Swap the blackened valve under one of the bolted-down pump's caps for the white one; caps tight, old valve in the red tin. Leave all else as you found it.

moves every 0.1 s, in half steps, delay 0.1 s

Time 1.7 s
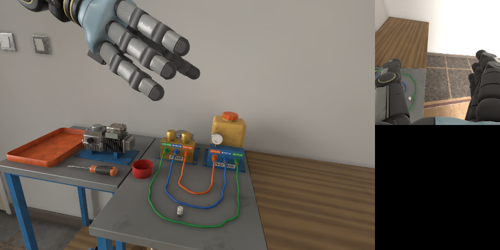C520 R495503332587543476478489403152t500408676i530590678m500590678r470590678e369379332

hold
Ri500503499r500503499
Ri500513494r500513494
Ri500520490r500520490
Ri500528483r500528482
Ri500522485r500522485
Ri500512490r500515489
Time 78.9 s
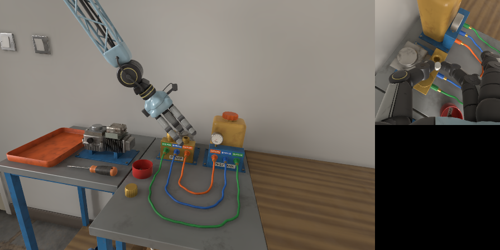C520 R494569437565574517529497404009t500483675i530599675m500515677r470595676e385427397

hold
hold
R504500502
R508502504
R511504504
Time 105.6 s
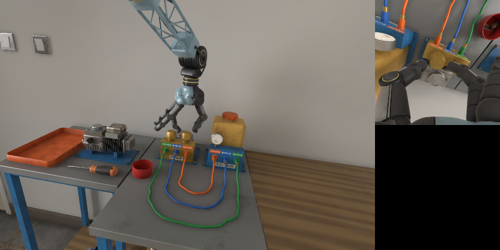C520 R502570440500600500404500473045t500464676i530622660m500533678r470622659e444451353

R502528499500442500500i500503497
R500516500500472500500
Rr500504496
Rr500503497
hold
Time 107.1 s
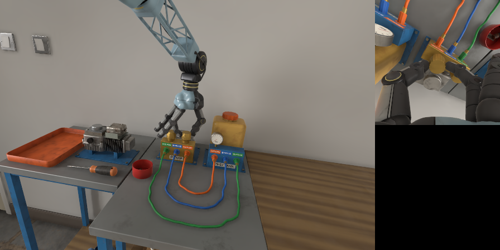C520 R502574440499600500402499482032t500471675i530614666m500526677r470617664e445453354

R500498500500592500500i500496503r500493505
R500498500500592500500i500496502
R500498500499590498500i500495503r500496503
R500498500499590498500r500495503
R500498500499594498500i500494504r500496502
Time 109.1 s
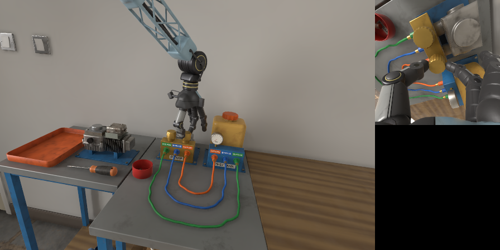C520 R502574440500600500557500582033t500470676i530597675m500526678r470596676e431446371

R500494500500490500500t500500499
R500494500500470500500m500501499
R500498500500446500500t500499499m500502499
R499498498500424500500t500498500m500504500
R500492497500412500500t500497499m500503500
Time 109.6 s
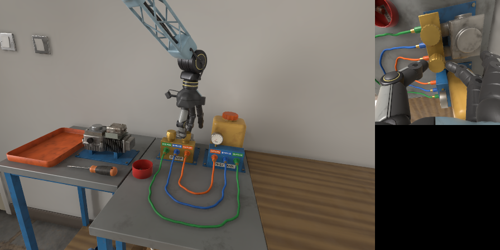C520 R502573440500600500523500597039t500467675i530598675m500529677r470598675e433445368

R499488498500406500500t500498500i500504498r500503498
R499488498498406501500i500515491m500502500r500514492
R500488500498406501500i500516490m500502501r500518489
R502490499501406502500t500500501i500516489r500518488
R500494500501406502500i500514490r500513490
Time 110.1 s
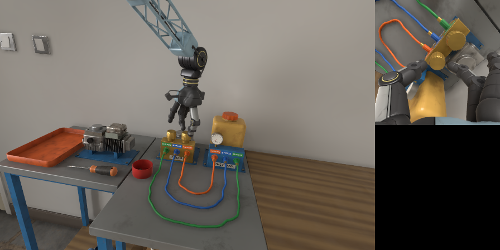C520 R502571440500600500447500585044t500465675i530611667m500533678r470612667e437446362

R499498498500406500500i500510492r500509493
R500500500500408500500i500507494r500506495
R500500500500410500500
R502500499500410500500i500505496
R500500500500410500500i500505496r500502498e521518472
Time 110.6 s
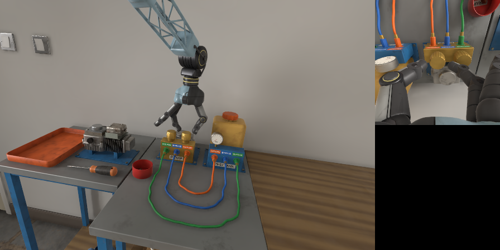C520 R502570440500600500401500516045t500465676i530620661m500533678r470623659e442449356

R500504500500412500500
R500518497501418502500
R500528500501432502500
R498522501500462500500
hold
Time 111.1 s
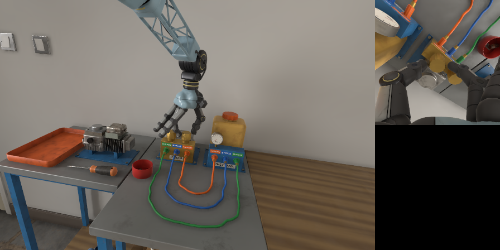C520 R502574440499600500416499446045t500465676i530625657m500533678r470622659e447456351

hold
hold
R502500499500502500500t500502500m500498500
R502500499500504500500t500505500m500495500
R499500498500506500500t500505500m500495500
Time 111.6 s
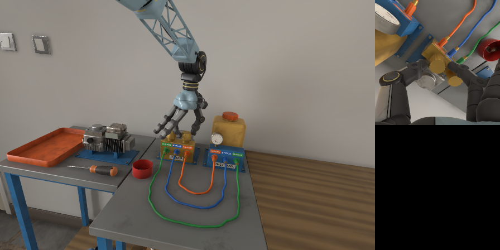C520 R502574440499600500416499446043t500466676i530625657m500532678r470622659e447456351

R500500500500508500500t500505500m500495500r500502498
R500500500500510500500t500501500m500499500
R500500500500516500500t500509497i500498502m500486495r500501499
R498500501500542500500t500518494i500495505m500471489r500498502
R498500501500572500500t500525490i500492506m500462483r500494505
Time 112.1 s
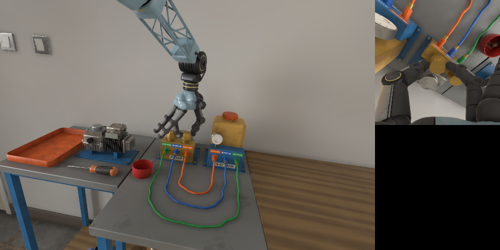C520 R502575440499600500410499457034t500470676i530624658m500528678r470621660e447455351

R498498501500586500500i500492507r500492506
R498498501500590500500t500525490i500492506m500463483r500492506
R498498501500590500500i500492506r500494504
R500498500499592498500i500492505r500498502
R501498502499594498500i500492505
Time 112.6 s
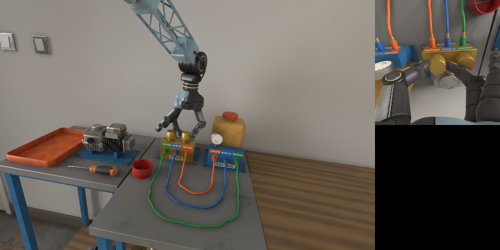C520 R502575440499600500406499535032t500472675i530612667m500527677r470607671e443451356

R501498502499594498500i500492505r500501499
R501498502500592500500i500492505r500499500e482490519
R501498502500592500500i500493504r500497502
R501498502499594498500i500496502r500495503
R503498503499594498500
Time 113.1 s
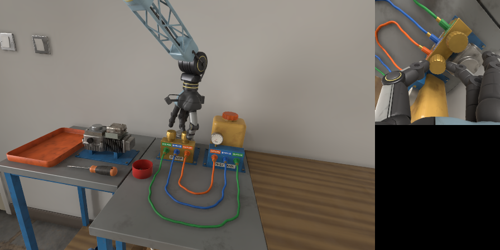C520 R502575440499600500465499594032t500471675i530600674m500527677r470606671e438448363

R503498503499594498500i500498501r500498501
R503498503499594498500t500525491m500463484r500498501
R503498500499594498500
R503498500499576498500
R503498500500540500500i500499500r500498501
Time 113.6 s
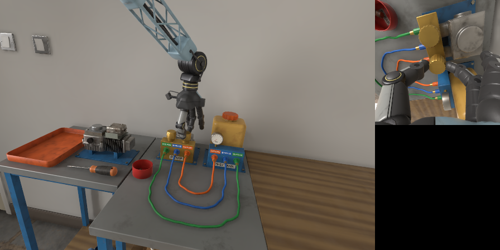C520 R502575440499600500553500585032t500471675i530598675m500526677r470602673e431446372

hold
hold
R503496500499496498500t500521493i500499500m500470488
R503494500500494500500t500508498m500488497
R503492500500492500500t500500499i500501500m500500501r500501500
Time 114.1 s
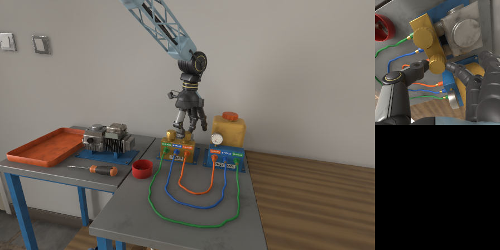C520 R502575440499600500556500583033t500470676i530596676m500526677r470601674e431446372

R502492499500486500500t500500499i500501500m500501500
R502492499500464500500t500500499
R502496499500440500500t500500499m500501499r500499500
R500496497500420500500t500498500m500502499e523504471
R499492498500408500500t500497500m500503499
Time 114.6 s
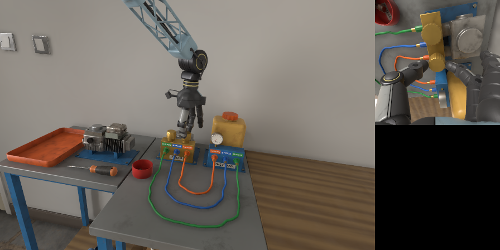C520 R502573440499600500527500596037t500468675i530597676m500528678r470601674e432446370

R499488498500406500500i500503498m500503500r500504498
R499488498500406500500i500515491m500503501r500513492
R499490498500408500500i500517490r500517488
R502492499500408500500i500516490r500516488
R502494499500408500500i500514489m500501500r500511491
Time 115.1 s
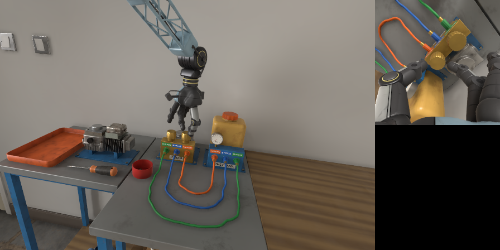C520 R502570440500600500438500578043t500465675i530613666m500532678r470616664e438446360

R500498500501408502500t500499501i500510492r500508494
R499500498501410502500i500508494r500505496
R499500498500410500500
R500500500500408500500
R500500500500408500500
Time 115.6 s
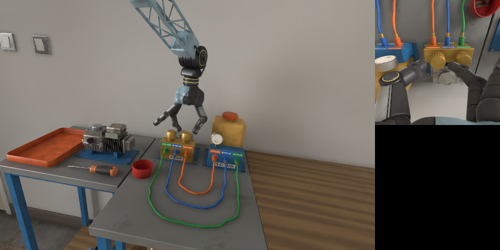C520 R502570440499600500400499504045t500464676i530623658m500533678r470625657e443450354

R502504499500410500500i500502498e521522475
R500518500500418500500
R500530500500432500500
R498522501500460500500
hold
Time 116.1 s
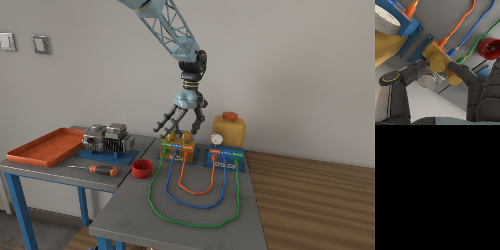C520 R502575440499600500418499442045t500464676i530623659m500533678r470625657e447456350

hold
hold
R502500499500504500500t500503500i500502498m500498500
R502500499500506500500t500506500m500495500
R500500500500506500500
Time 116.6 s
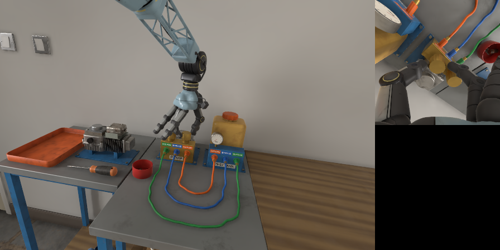C520 R502574440499600500418499443043t500466676i530622659m500532678r470625657e447456350

R500500500500506500500t500506500m500495500
R500500500500508500500t500501500m500499500
R500500500500516500500t500510497i500501499m500485496r500498502
R498500501500544500500t500519493i500497502m500471489r500495505
R498500501500574500500t500526490i500494505m500462483r500492507
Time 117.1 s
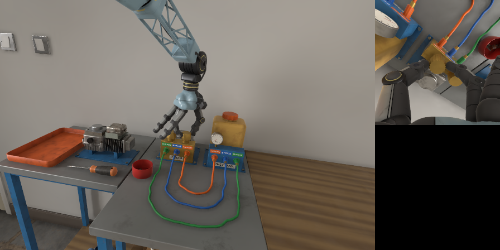C520 R502575440499600500409499459033t500471676i530620661m500528678r470623659e446455352

R498498501500588500500t500524490i500492506r500492507
R498498501500590500500t500525490i500494504r500492506
R498498501499590498500i500496503m500463484r500492506
R500498503499592498500i500499501r500493505
R500498503500592500500r500493505e484488518
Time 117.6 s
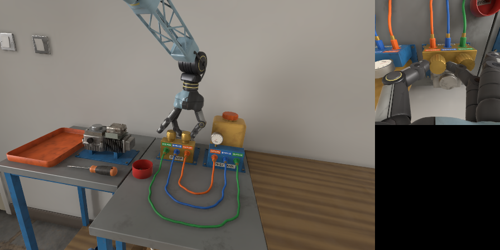C520 R502575440499600500408500540032t500472675i530608670m500527677r470611668e442451358

R500498503500592500500
R500498503499594498500r500498501
R501498504499594498500
R503498503499594498500
R503498503499594498500t500525491i500499500r500498501
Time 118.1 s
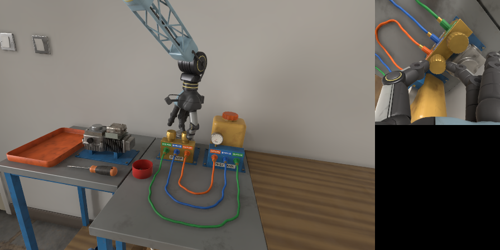C520 R502575440499600500463500593032t500472675i530609670m500527677r470606671e438448363

R503498503499596498500r500496502
R503498503499596498500
R504498502499594498500t500525491i500495503m500464484r500496502
R504498502499580498500t500524491i500493504m500465485r500496502
R503498500500544500500
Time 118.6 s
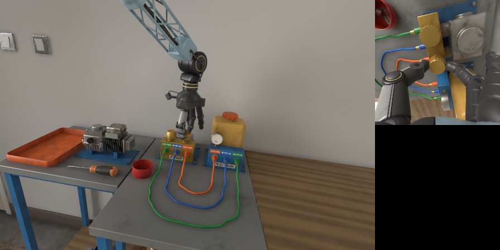C520 R502575440499600500552501585032t500471676i530604672m500526677r470601674e431446372

R503498500500514500500t500524491m500467486r500496502
Rt500523491i500497501
Rr500497501
Rt500514496i500499500m500479493r500499500
R503496500500494500500t500503499i500502499m500496499r500501499
R503494500500492500500t500499500m500501500
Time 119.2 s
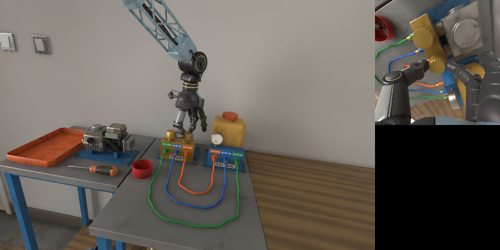C520 R502575440499600500558501582033t500470676i530599675m500526678r470597675e431446372

R502494499500492500500
R502494499500482500500m500501500r500501500
R502496499500458500500t500500499
R500498500500434500500t500497500m500504500
R500494500500416500500e520502471
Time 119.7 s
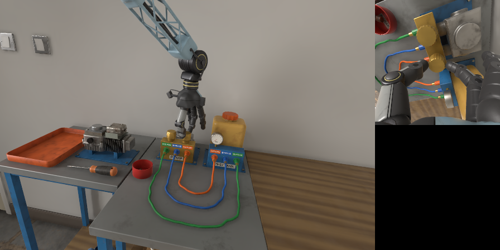C520 R502573440499600500537500593038t500468676i530600674m500529678r470599675e432446369

R499490498500408500500t500497500m500503500
R500488497500406500500i500509495r500510495
R499488498500406500500t500499500i500516490m500501500r500516490
R499490498500406500500i500516489r500514491
R500492497501406502500i500514489r500508494
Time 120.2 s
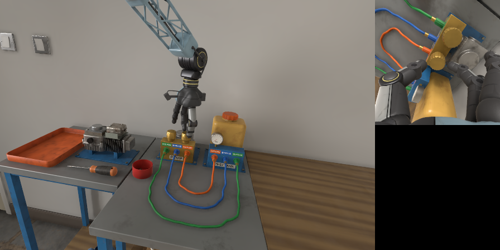C520 R502571440500600500463500593044t500465676i530608670m500532678r470609670e436446363

R500496497501406502500i500510492r500508494
R500498500500408500500i500507494
R500500500500408500500i500504497r500511490
R500500500500410500500
R502500499500410500500i500501499r500505496e521518472
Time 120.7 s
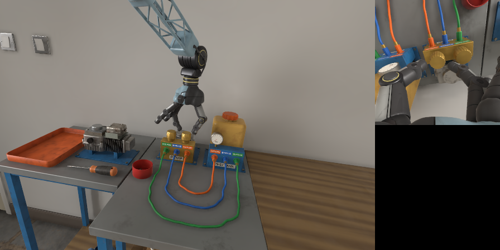C520 R502570440500600500403500524045t500465676i530624657m500533678r470619662e442449355

R500498500500410500500r500503497
R500510500500414500500r500505496
R500528500501424502500
R500528500501446502500
R500514500500476500500r500501499
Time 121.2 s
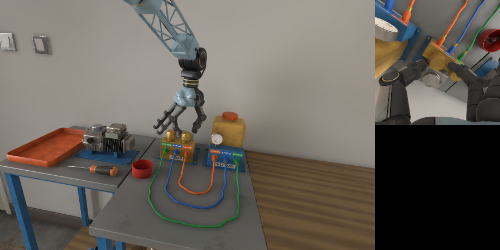C520 R502573440499600500411499454045t500465676i530624657m500533678r470624658e446454351

hold
hold
hold
R500500497500504500500t500504500m500496500
R499500498500506500500t500505500m500495500
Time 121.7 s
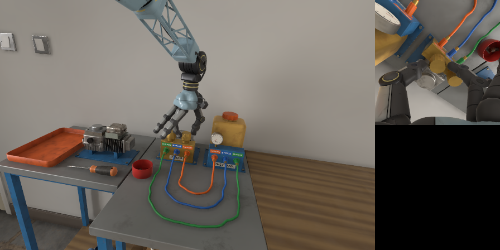C520 R502574440499600500416499445045t500465676i530624657m500533678r470624657e447456351

R500500500500506500500t500505500
R500500500500506500500t500505500m500495500
R500500500500508500500t500504499i500500501m500493498
R498500501500516500500t500513496i500496504m500479493r500495505
R498500501500544500500t500522492i500493506m500466486r500493506
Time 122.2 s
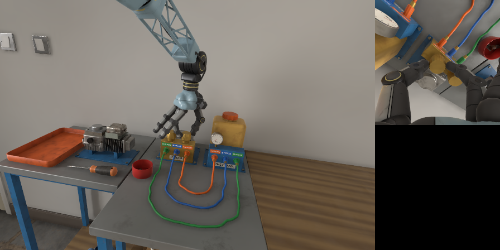C520 R502574440499600500413499451036t500469676i530625657m500528678r470624657e447455351

R498500501500572500500t500525490i500493506m500462483r500493506
R498498501500586500500t500525490i500492506m500462483r500492506
R498498501500590500500i500492506r500492506
R498498501499590498500i500492506r500492506
R500498503499592498500i500492505r500492505
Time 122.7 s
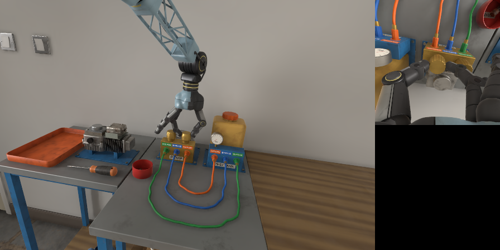C520 R502575440499600500402499519032t500471675i530613666m500527677r470613666e442451357

R501500502500594500500i500492505r500492505e485490520
R501498502500594500500i500492505
R501498502499592498500i500492505r500493504
R501498502499592498500
R501498502499594498500
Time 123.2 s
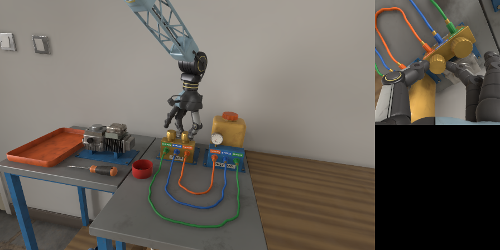C520 R502575440499600500450500586032t500471675i530602674m500527677r470602673e438448363

R503500503499594498500
R503500503499594498500r500498501
R503498500499594498500
R503498500499594498500
R503498500499576498500
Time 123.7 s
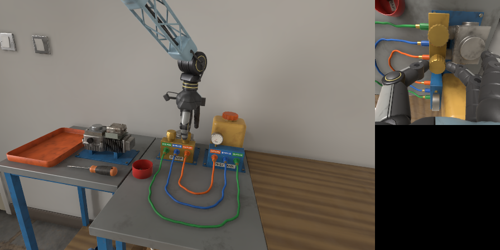C520 R502575440499600500534500594032t500471675i530599675m500527677r470599675e432446370

R503498500500540500500
hold
hold
R502496499499496498500t500520493m500469488r500499500
R502496499500494500500t500508498m500488497
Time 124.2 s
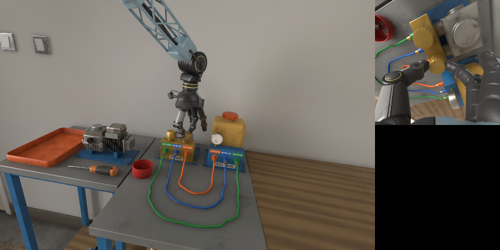C520 R502575440499600500558500582032t500471675i530599675m500526677r470599675e431446372

R503494497500492500500t500499500m500499500r500501500
R503492497498488501500m500501500r500501500
R502494499498466501500
R502498499500440500500t500500499m500500499
R500496497500420500500t500498499m500502499e520502471
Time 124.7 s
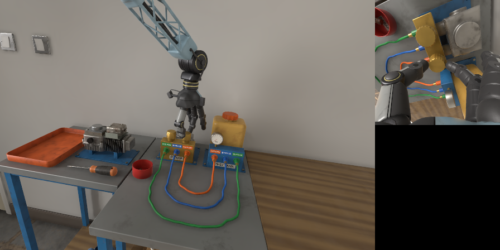C520 R502574440499600500541500591037t500468676i530599675m500528678r470599675e432446370

R499490498500410500500t500497500m500503500
R499488498500406500500
R499488498500404500500i500511493m500503500r500511493
R499488498500404500500i500514491m500502500r500515491
R500492500501406502500i500515490r500515490
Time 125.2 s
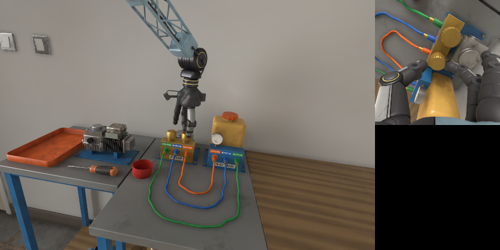C520 R502571440500600500459500591042t500466675i530604672m500532678r470604672e437446362

R500496500501406502500i500515489r500514490
R500498500500408500500i500512491r500510492
R500498497500408500500t500499501i500509493r500509493
R499500498500410500500
R502502499500410500500r500503497
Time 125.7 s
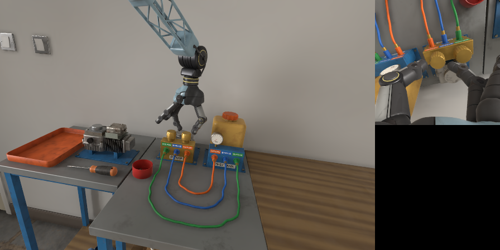C520 R502570440499600500404499528044t500465676i530624658m500532678r470622659e442449355

R500500500500410500500r500502498e521520475
R500504500500412500500
R500522500500420500500
R500530500500438500500
R500520500500468500500
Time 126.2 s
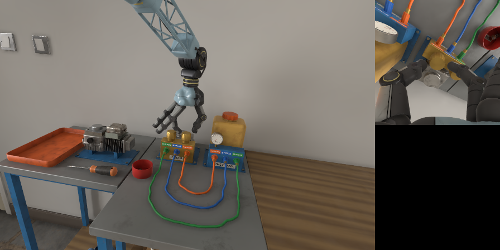C520 R502573440500600499412499452044t500465676i530624657m500532678r470624657e447455351

hold
hold
hold
R498500501500502500500t500504500m500498501
R498498501500506500500t500506500m500496501
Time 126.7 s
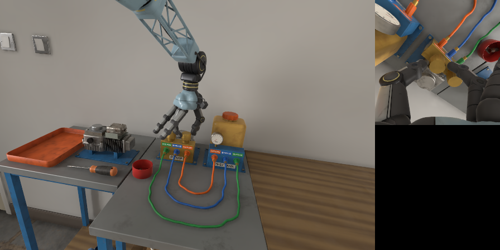C520 R502575440500600500416500445044t500465676i530624657m500532678r470624657e447456351

R498498501500506500500
R500500500500506500500t500502500m500495500
R500500500500508500500t500505498m500493498
R500500500500516500500t500515495i500497503m500479492r500495505
R498500501500544500500t500524491i500493506m500466485r500493506
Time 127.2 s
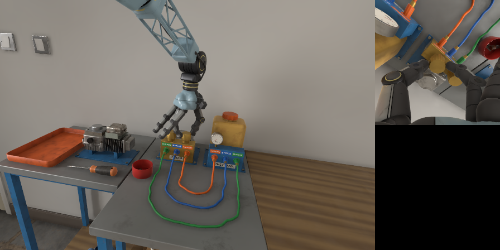C520 R502574440500600500413500451036t500469676i530624657m500528678r470624657e446455351

R498498501500572500500t500526490i500491508m500462483r500493506
R498498501500586500500t500526490i500492506r500492506
R498498501500590500500i500491506r500492506
R498498501500592500500i500494505r500492506
R500498503500592500500i500498501r500492505
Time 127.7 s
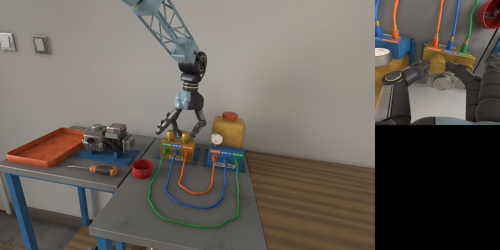C520 R502575440499600500402499519033t500471675i530608670m500527677r470613666e442451357

R500498503499592498500i500501499r500492505e484488521
R500498503499594498500i500499501
R500498503500594500500i500495503r500493504
R500498503500594500500
R500498503499594498500i500499501
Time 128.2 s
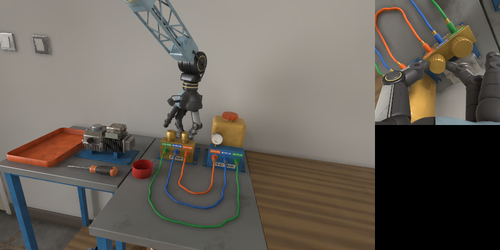C520 R502575440499600500443500582033t500471675i530607671m500527677r470604672e439449361

R500498503499592498500i500499501r500497501
R500498503500592500500
R503498503500594500500i500502499r500498501
R503498503499594498500r500496501
R501498502499576498500
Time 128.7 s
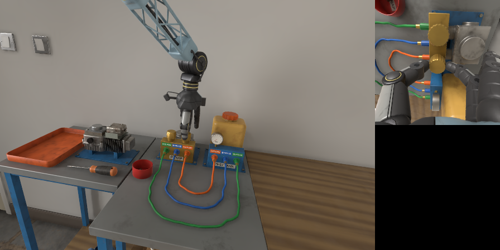C520 R502575440499600500534501594033t500471675i530605672m500527677r470598675e432446370

R501498502500540500500
hold
hold
R501496502499496498500t500521493m500470488
R501494502499494498500t500508498i500501500m500488497
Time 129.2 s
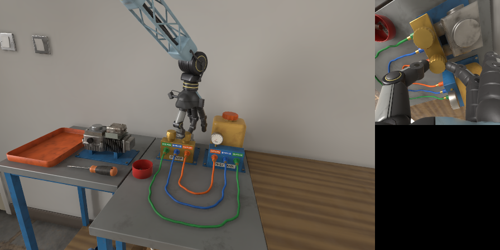C520 R502575440499600500558501582033t500471675i530606672m500527677r470594676e431446372

R501494502500492500500t500499500m500500501
R501492502500486500500m500501500
R500494500502464499500t500500499i500501500
R500496500500440500500t500500499m500501499
R500496497500422500500t500499500m500503500r500502499
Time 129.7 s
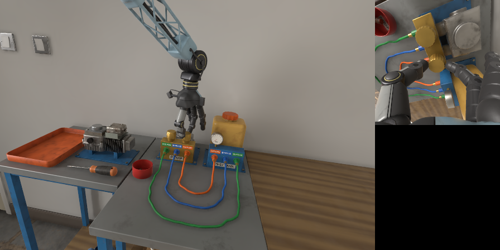C520 R502573441500600500541500591037t500468676i530607671m500528678r470594676e432445370

R502492499500410500500t500497500m500504500
R499488498500406500500i500501499
R499488498500406500500i500508494r500512494
R499490498501406502500i500515489m500501500r500516491e524506466
R500492497501406502500i500514490m500501500r500521488e525510467
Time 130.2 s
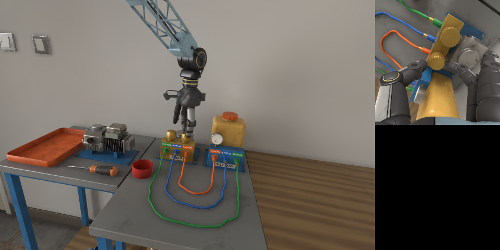C520 R502571441500600500468500595043t500466676i530604673m500532678r470598674e436446364

R500494497500406500500r500517488e523512471
R500496500500406500500i500512490r500512491
R500498500500408500500r500506495
R502500499500410500500r500505496
R500502500500410500500r500505496
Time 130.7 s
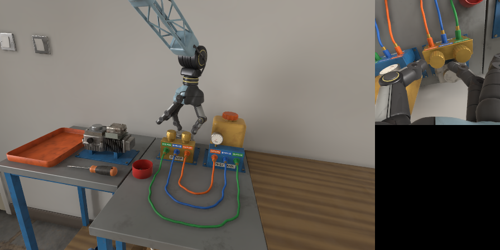C520 R502570440500600500407500536044t500465676i530619662m500532678r470619662e441448356

R500500500500410500500i500504496r500503497
R500506500500412500500i500504496
R500522500500420500500r500502498
R500530500500438500500i500503497r500504496
R500518500500468500500
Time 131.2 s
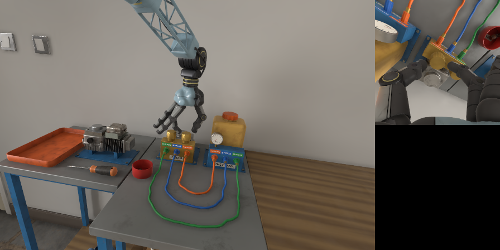C520 R502573440500600500412500453044t500465676i530622660m500532678r470622660e446455351

Rr500504496
hold
Ri500503497
Rt500502500i500504496m500498500r500503497
R499500498500504500500t500505500m500496500
